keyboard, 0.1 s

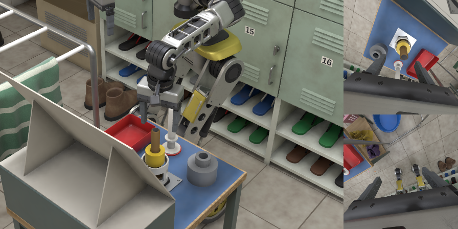R -198 901 1644, 0 100 0, -58 0 81, 110. L 2 936 1182, 0 100 1, -93 0 36, 77. Camera 1147, 2 61 79, 100 -4 0

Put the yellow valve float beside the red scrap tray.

L> a2 f15
